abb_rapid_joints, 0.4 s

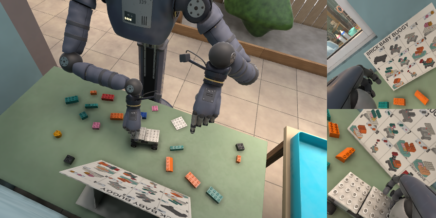R joints 40 8 -85 96 6 -79 75, 416 107 67, -2 5 -100, 97 24 -1, 36, tips 16 12 112, 16 81 112, 6 45 63, -10 43 56, -22 41 51. L joints 17 52 4 133 51 -100 31, 444 329 333, 0 0 -100, -100 0 0, 48, tips 15 -4 124, 15 -90 125, 6 -44 74, -10 -40 66, -21 -39 59. Torso joints 757. Base. Camera 831 290 883, -58 -11 -81, -29 96 8
T_ROB_R: MoveAbsJ [39.6,7.9,-84.7,96.4,6.0,-78.5,75.2], vmax, fine, tool0;
T_ROB_R: g_MoveTo 35.9;
T_ROB_R: Set_thumb [15.5,12.1,112.0];
T_ROB_R: Set_index [16.0,80.8,112.3];
T_ROB_R: Set_middle [6.4,45.1,63.0];
T_ROB_R: Set_ring [-10.3,43.3,56.4];
T_ROB_R: Set_little [-21.6,41.5,51.1];
T_ROB_L: MoveAbsJ [16.7,52.1,4.4,132.5,51.1,-100.0,30.5], vmax, fine, tool0;
T_ROB_L: g_MoveTo 48.1;
T_ROB_L: Set_thumb [14.9,-3.8,124.2];
T_ROB_L: Set_index [14.7,-90.0,124.8];
T_ROB_L: Set_middle [6.2,-43.6,73.9];
T_ROB_L: Set_ring [-10.0,-40.4,65.5];
T_ROB_L: Set_little [-21.4,-39.2,59.2];
Set_torso [757.1];
Set_base [0.0,0.0,0.0];

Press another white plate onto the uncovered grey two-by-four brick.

T_ROB_R: MoveAbsJ [38.9,8.0,-84.6,95.2,5.7,-76.6,75.4], vmax, fine, tool0;
T_ROB_R: g_MoveTo 20.6;
T_ROB_R: Set_thumb [16.3,26.1,109.7];
T_ROB_R: Set_index [17.4,67.1,109.1];
T_ROB_R: Set_middle [6.4,44.6,63.7];
T_ROB_R: Set_ring [-10.6,42.7,57.0];
T_ROB_R: Set_little [-21.5,41.5,51.3];
T_ROB_L: MoveAbsJ [16.8,52.1,4.3,132.5,51.0,-100.1,30.5], vmax, fine, tool0;
T_ROB_L: Set_thumb [15.1,-4.1,123.9];
T_ROB_L: Set_middle [6.2,-43.6,73.7];
T_ROB_L: Set_ring [-10.1,-40.6,65.0];
T_ROB_L: Set_little [-21.1,-39.2,59.1];
Set_base [0.1,0.0,0.0];
